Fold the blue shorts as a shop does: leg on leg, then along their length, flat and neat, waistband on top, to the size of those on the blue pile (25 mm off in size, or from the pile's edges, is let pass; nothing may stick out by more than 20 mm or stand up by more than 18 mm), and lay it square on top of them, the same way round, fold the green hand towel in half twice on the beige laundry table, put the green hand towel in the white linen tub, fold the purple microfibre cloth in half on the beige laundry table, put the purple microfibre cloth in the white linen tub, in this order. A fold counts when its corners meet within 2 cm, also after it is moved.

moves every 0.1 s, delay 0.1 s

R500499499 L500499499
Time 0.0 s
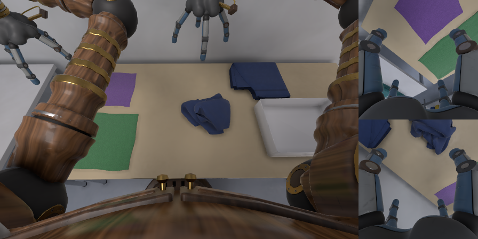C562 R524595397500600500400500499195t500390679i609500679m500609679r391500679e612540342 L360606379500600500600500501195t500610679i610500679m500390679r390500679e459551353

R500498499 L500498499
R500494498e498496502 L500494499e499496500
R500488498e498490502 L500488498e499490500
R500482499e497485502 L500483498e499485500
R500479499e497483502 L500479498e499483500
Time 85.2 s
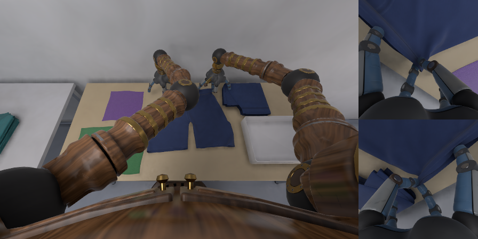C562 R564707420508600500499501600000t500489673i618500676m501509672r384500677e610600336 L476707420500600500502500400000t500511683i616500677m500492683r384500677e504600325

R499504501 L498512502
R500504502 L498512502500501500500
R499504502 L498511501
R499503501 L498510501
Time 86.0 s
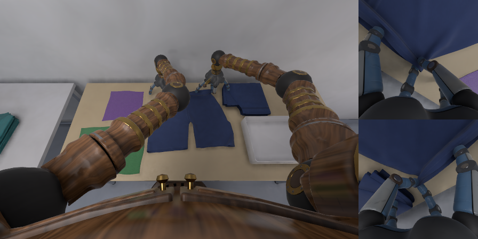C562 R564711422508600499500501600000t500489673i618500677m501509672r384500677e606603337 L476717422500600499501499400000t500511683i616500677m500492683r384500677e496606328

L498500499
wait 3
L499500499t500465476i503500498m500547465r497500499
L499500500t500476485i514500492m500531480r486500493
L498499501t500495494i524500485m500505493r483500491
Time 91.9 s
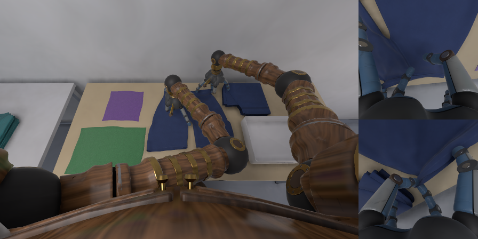C562 R564711423508600499500501600000t500489673i615500677m501509672r384500677e605603338 L497700379506599516415513450040t500530679i646500658m500470679r354500657e535606275

Le487530492
Le484533492
Le482533493
Le480532494
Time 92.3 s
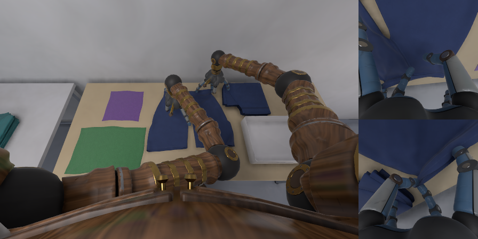C562 R564711423508600499500501600000t500489673i615500677m501509672r384500677e605603338 L497700379505599516415513450040t500530679i646500658m500470679r354500657e531617271

Le479531495
Le478529497
Le477528498
Le476527499
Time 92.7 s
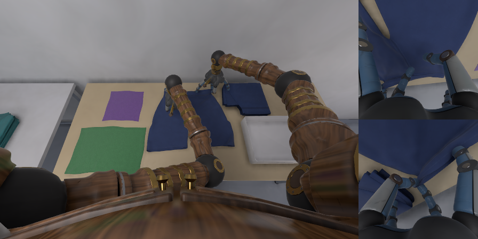C562 R564711423508600499500501600000t500489673i615500677m501509672r384500677e605603338 L497700379505599516415513450040t500530679i646500658m500470679r354500657e522631267

Le476526500
Le475524501
Le474522502
Le474521503
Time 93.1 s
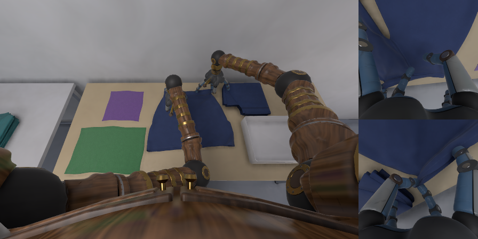C562 R564711423508600499500501600000t500489673i615500677m501509672r384500677e605603338 L498700379505599516415513450040t500530679i646500658m500470679r354500657e512642265

Le474520504
Le474518505
Le474516505
Le475514506
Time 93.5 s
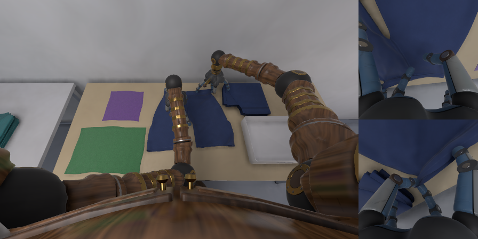C562 R564711423508600499500501600000t500489673i615500677m501509672r384500677e606603338 L498700379505599516414512450040t500530679i646500658m500470679r354500657e500651265

Le475513506
Le476512507
Le477510507
Le479508507
